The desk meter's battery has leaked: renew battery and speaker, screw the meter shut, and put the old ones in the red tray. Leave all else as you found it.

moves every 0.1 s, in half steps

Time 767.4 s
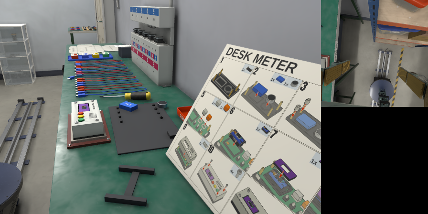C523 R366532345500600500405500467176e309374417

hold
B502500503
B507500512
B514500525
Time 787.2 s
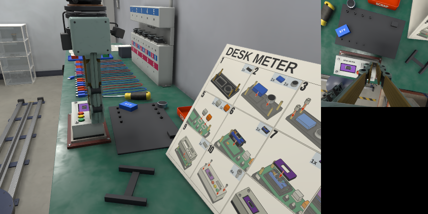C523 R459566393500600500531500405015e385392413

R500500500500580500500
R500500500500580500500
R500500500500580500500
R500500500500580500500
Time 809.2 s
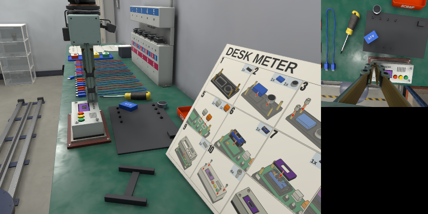C523 R447567428500600500533500406007e381384433

R500502500500418500500
R500502500500418500500
R500502500500418500500
R500502500500418500500
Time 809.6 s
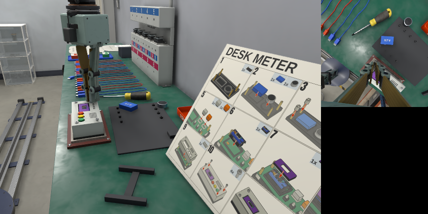C523 R447567428500600500582500443007e381384433

R500502500500418500500
R500502500500418500500
R500502500500418500500
R500502500500418500500
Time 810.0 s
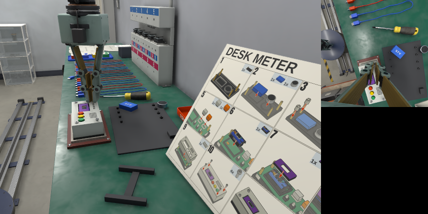C523 R447566428500600500600500501007e381384433

R500502500500420500500
R500502500500418500500
R500502500500418500500
R500502500500418500500
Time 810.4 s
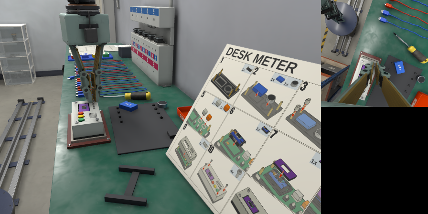C523 R447566428500600500581500559007e381384433

R500502500500418500500
R500502500500418500500
R500502500500420500500
R500502500500444500500
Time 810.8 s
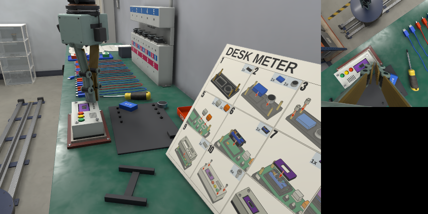C523 R447566428500600500534500594007e381384433

R500502500500476500500
hold
hold
R500502500500500500510
R500502500500500500508
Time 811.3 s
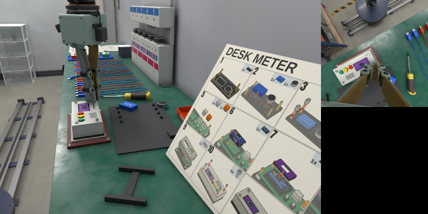C523 R447566428500600500529500596007e381384433

hold
hold
hold
hold
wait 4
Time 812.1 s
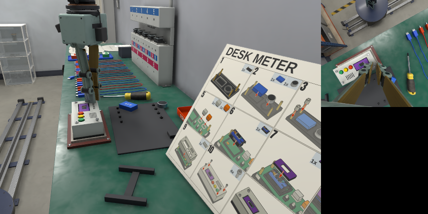C523 R447566428500600500529500596015e381384433

hold
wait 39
R500502500500510500500
R500502500500540500500
R500500500500568500500
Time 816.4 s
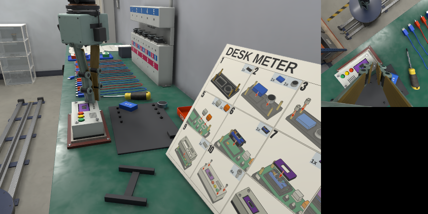C523 R447566428500600500548500588015e381384433

R500500500500580500500
R500500500500582500500
R500500500500582500500
R500500500500580500500
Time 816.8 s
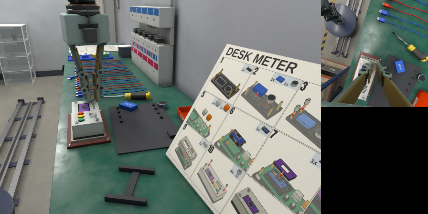C523 R447566428500600500590500543015e381384433

R500500500500580500500
R500500500500580500500
R500500500500580500500
R500500500500580500500
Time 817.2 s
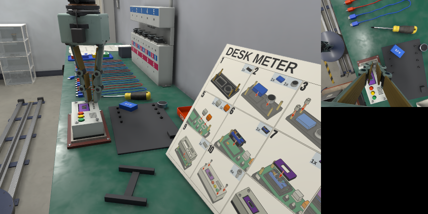C523 R447566428500600500598500482015e381384433

R500500500500580500500
R500500500500580500500
R500500500500580500500
R500500500500580500500
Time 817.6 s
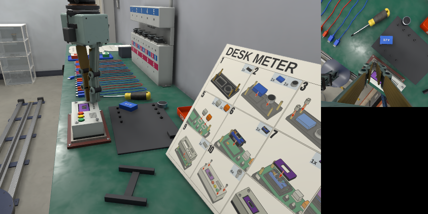C523 R447566428500600500570500429015e381384433

R500500500500580500500
R500502500500580500500
R500500500500580500500
R499500502500580500500
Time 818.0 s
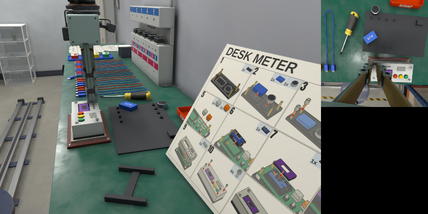C523 R447566428500600500515500401015e381384433

R499500502500580500500
R500502500500580500500
R501502498500580500500
R501502498500580500500
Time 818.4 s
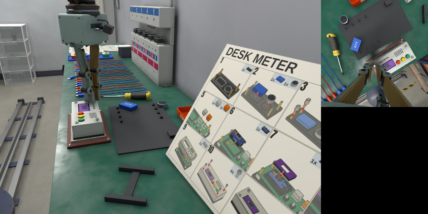C523 R447566428500600500455500411015e381384433

R500502500500580500500
R500502500500580500500
R500502500500580500500
R501502498500582500500
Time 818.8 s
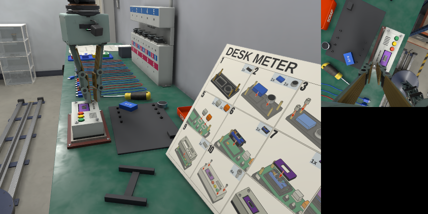C523 R447566428500600500412500453015e381384433

R500502500500580500500
R500502500500580500500
R499502502500580500500
R500502500500580500500
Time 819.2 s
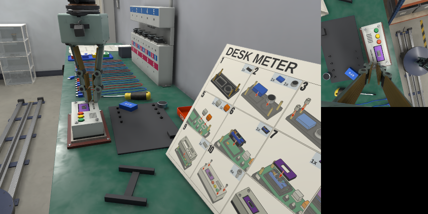C523 R447566428500600500401500513015e381384433

R500502500500580500500
R500502500500580500500
R500502500500580500500
R500502500500582500500
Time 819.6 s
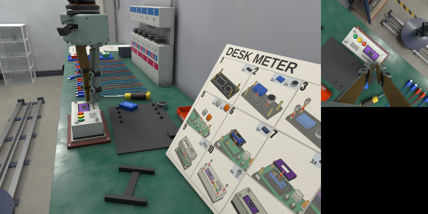C523 R447566428500600500427500568015e381384433

R500502500500582500500
R500502500500580500500
R500502500500580500500
R500502500500564500500
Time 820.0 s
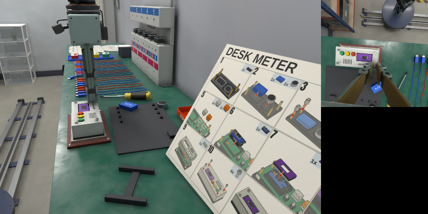C523 R447566428500600500479500598015e381384433

R500502500500532500500
hold
hold
R499502502500498500492
hold
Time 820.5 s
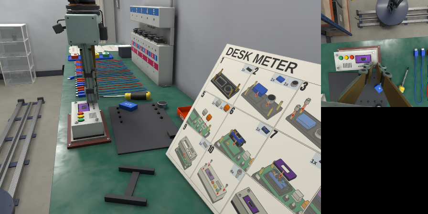C523 R447566428500600500487500599015e381384433

hold
hold
hold
hold
R500500500500484500500
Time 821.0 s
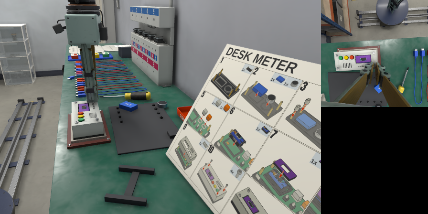C523 R447567428500600500487500599008e381384433

R500500500500452500500
R500500500500428500500
R500500500500420500500
R500500500500420500500
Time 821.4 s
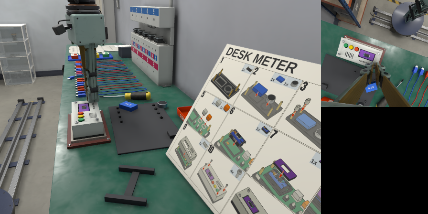C523 R447566428500600500443500582008e381384433

R500500500500420500500
R500500500500418500500
R500500500500418500500
R501500498500420500500
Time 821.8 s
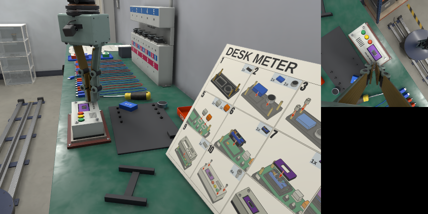C523 R447566428500600500406500533008e381384433

R501500498500420500500
R500500500500420500500
R500500500500420500500
R500500500500420500500
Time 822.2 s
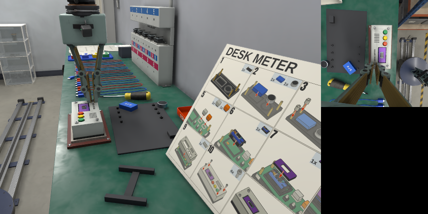C523 R447566428500600501404500473008e381384433

R500500500500420500500
R500500500498420499500
R500500500498420499500
R500500500500420500500
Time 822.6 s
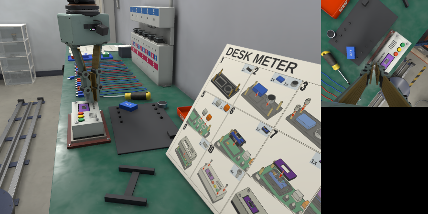C523 R447566428500600500438500422008e381384433

R500500500499420502500
R500500500500420500500
R500500500500420500500
R500500500500420500500
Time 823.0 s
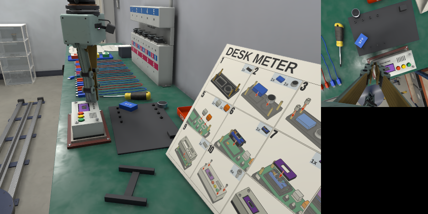C523 R447566428500600500494500400008e381384433

R502500501500420500500
R500500500500420500500
R500500500500420500500
R500500500500420500500
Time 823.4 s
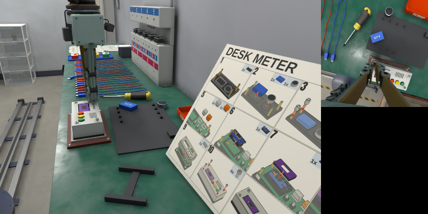C523 R447566428500600500553500415008e381384433

R500500500500420500500
R500500500500420500500
R500500500500420500500
R500500500500420500500
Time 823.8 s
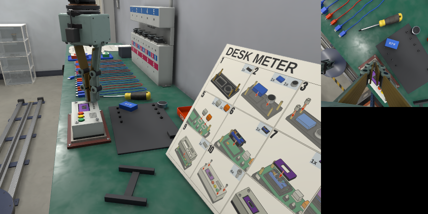C523 R447566428500600500593500462008e381384433

R500500500500420500500
R500500500500418500500
R500500500500420500500
R500500500501420498500
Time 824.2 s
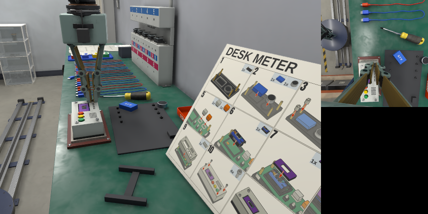C523 R447566428500600500597500523008e381384433

R500500500501420498500
R500500500500420500500
R500500500499420502500
R500500500500420500500
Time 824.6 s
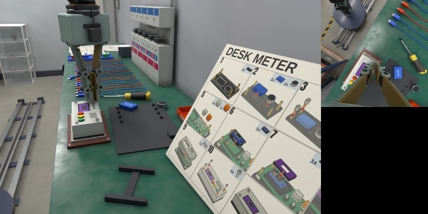C523 R447566428500600500566500575008e381384433

R500500500500420500500
R500500500500442500500
R500500500500474500500
hold
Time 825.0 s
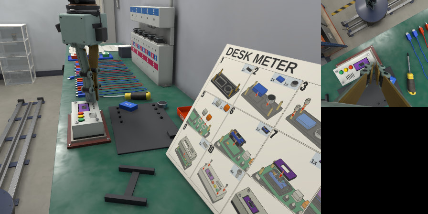C523 R447566428500600500529500596008e381384433

hold
R500502500500502500507
hold
hold
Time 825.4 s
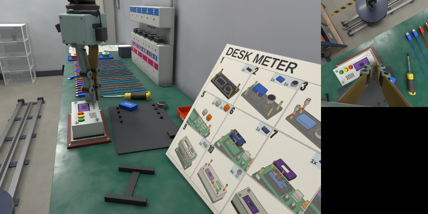C523 R447566428500600500529500596014e381384433

hold
R500500500500508500500
R500500500500538500500
R500500500500566500500
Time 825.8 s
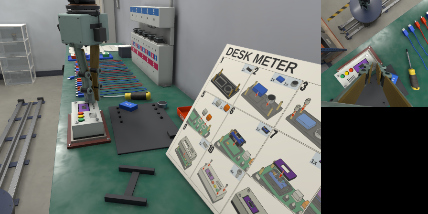C523 R447566428500600500547500588015e381384433

R500500500500578500500
R500500500500580500500
R500500500500580500500
R500500500500580500500
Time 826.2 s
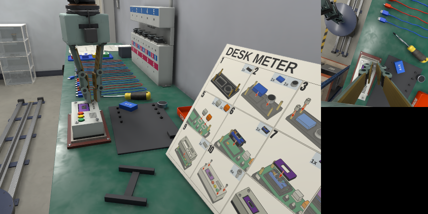C523 R447566428500600500589500545015e381384433

R500500500500580500500
R500500500500582500500
R500500500500580500500
R500500500500580500500
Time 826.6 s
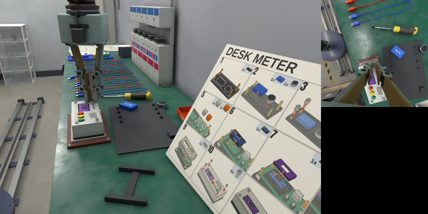C523 R447566428500600500599500484015e381384433

R500500500500580500500
R500500500500580500500
R499500502500580500500
R499500502500580500500
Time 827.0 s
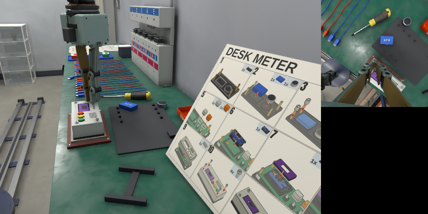C523 R447566428500600500571500430015e381384433

R500500500500580500500
R500500500500580500500
R500500500500580500500
R500500500500578500500
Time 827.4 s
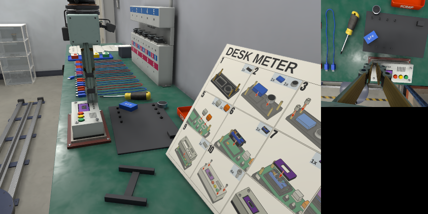C523 R447566428500600500517500402015e381384433

R500500500502580501500
R500500500502580501500
R501500498500580500500
R500500500500580500500
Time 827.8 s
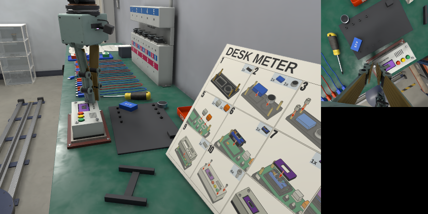C523 R447566428500600500457500410015e381384433

R500500500500580500500
R500500500500580500500
R500500500500580500500
R500500500500580500500
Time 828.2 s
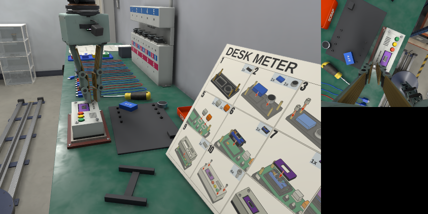C523 R447566428500600500413500451015e381384433

R500500500500580500500
R500500500500580500500
R500500500500580500500
R500500500500580500500
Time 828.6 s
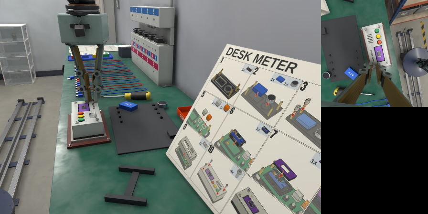C523 R447566428500600500401500511015e381384433

R500500500500580500500
R502502501500578500500
R502502501500580500500
R500500500500580500500
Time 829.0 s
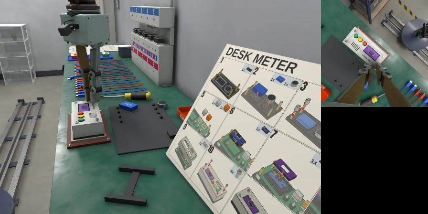C523 R447566428500600500425500566015e381384433

R498500499500580500500
R500500500500580500500
R500500500500580500500
R500500500500566500500
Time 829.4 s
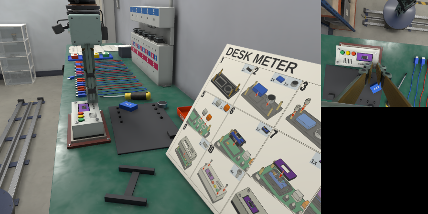C523 R447566428500600500476500597015e381384433

R500500500500536500500
hold
hold
R500500500500498500493
hold
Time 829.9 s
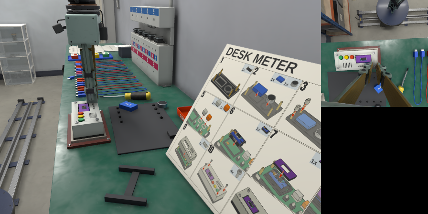C523 R447566428500600500485500599015e381384433

hold
hold
R500500500500488500500
R500500500500456500497
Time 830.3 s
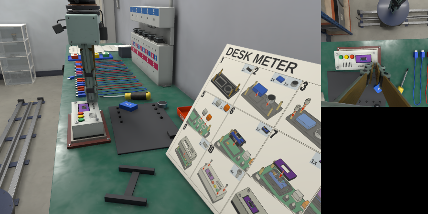C523 R447566428500600500482500598008e381384433

R500500500500430500500
R500500500500420500500
R500500500500418500500
R500500500500420500500
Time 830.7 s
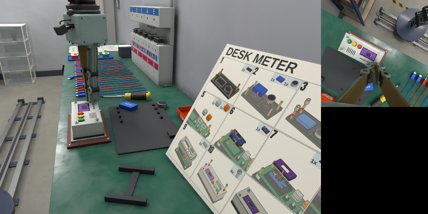C523 R447566428500600500431500572007e381384433

R500500500500420500500
R500500500500420500500
R500500500500420500500
R500500500500420500500
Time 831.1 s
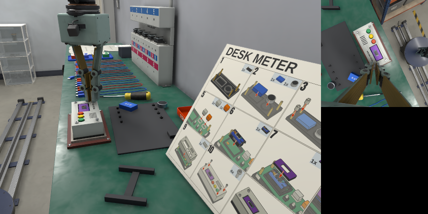C523 R447566428500600500402500519007e381384433

R500500500500420500500
R500500500500420500500
R500500500500420500500
R500500500500420500500
